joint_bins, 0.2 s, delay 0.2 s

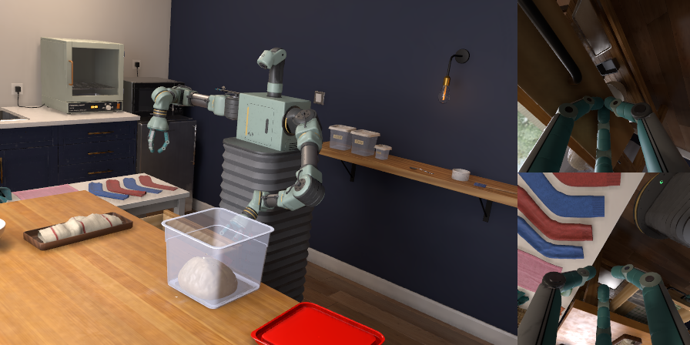R joints 90 88 -84 131 -125 107 99, 342 -412 1037, 13 1 -99, 1 100 1, 27, tips 0 -22 147, 19 11 146, -18 10 146. L joints 53 41 -115 124 19 -102 142, 421 183 787, 75 1 -66, -66 -1 -75, 3, tips 0 10 147, 8 -5 147, -8 -4 147. Torso joints 422. Base. Camera 1684 1542 1579, -70 -67 -25, -71 70 9

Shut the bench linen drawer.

128 127 128 127 128 128 128 47 128 128 128 128 128 128 128 128 128 131 127 127 122 124 135 128 6 128 128 128 128 128 128 128 128 128 128 128 128 128
